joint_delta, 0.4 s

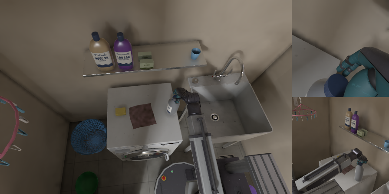R joints 89 102 86 6 -65 8, 97 -668 242, 19 -1 -98, -8 -100 0, 58, tips 15 11 122, 24 84 123, 6 84 123, -8 30 75, -18 31 66. Torso joints 665. Camera 350 -155 1243, -3 -48 -88, -99 10 -2

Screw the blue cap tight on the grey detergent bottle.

R563479508715483379499t500500500m500500500r500501503l500501503
